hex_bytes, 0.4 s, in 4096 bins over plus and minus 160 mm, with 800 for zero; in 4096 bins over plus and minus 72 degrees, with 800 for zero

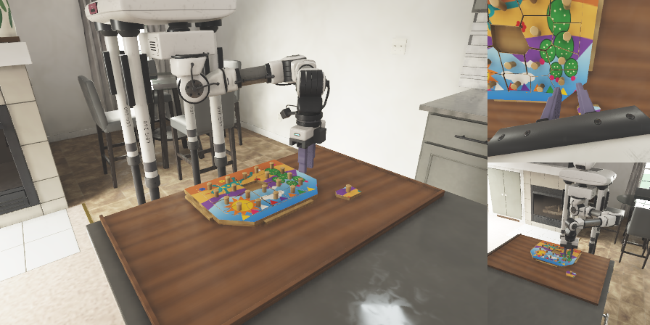R 160 364 787, 0 100 0, 63 0 77, 29. Base. Camera 1358, -1 40 91, 100 4 0

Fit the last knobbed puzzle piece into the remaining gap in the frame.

39A9428628048026F1BD8800800800
